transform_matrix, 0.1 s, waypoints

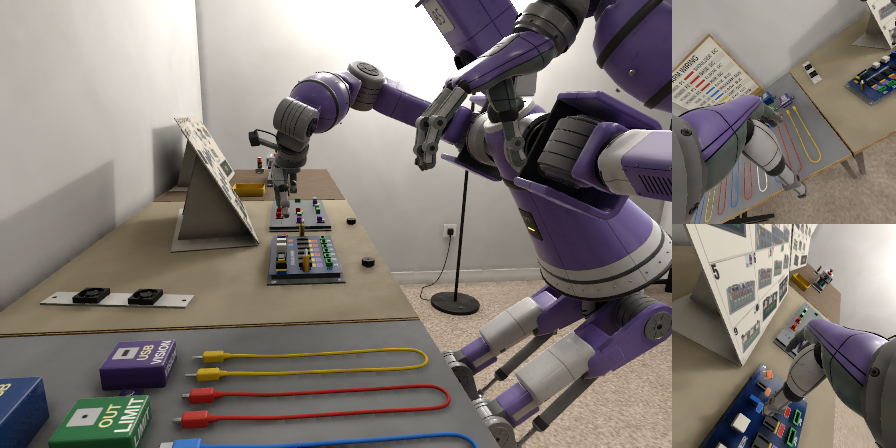R 575 -105 94, 1 0 -100, 14 -99 0, 62, tips 15 -8 124, 15 96 125, 7 44 74, -10 40 66. L 348 368 259, 0 0 -100, -100 0 0, 96, tips 15 12 123, 21 -106 124, 4 -106 125, -13 -107 122. Base. Camera 567 865 317, -11 -96 -26, -99 11 1
right matrix: 0.990 0.143 0.006 0.575 0.143 -0.990 -0.003 -0.105 0.005 0.004 -1.000 0.094; gripper: 0.062; thumb: 0.015 -0.008 0.124; index: 0.015 0.096 0.125; middle: 0.007 0.044 0.074; ring: -0.010 0.040 0.066
left matrix: -0.002 -1.000 -0.002 0.348 -1.000 0.002 0.001 0.368 -0.001 0.002 -1.000 0.259; gripper: 0.096; thumb: 0.015 0.012 0.123; index: 0.021 -0.106 0.124; middle: 0.004 -0.106 0.125; ring: -0.013 -0.107 0.122
base: 0.000 0.000 0.000

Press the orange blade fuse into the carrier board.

right matrix: 0.967 0.254 -0.003 0.572 0.254 -0.967 -0.003 -0.117 -0.003 0.002 -1.000 0.092; gripper: 0.047; thumb: 0.015 0.003 0.124; index: 0.015 0.082 0.112; ring: -0.010 0.040 0.064
left matrix: -0.011 -1.000 0.001 0.348 -1.000 0.011 0.000 0.367 0.000 -0.001 -1.000 0.259
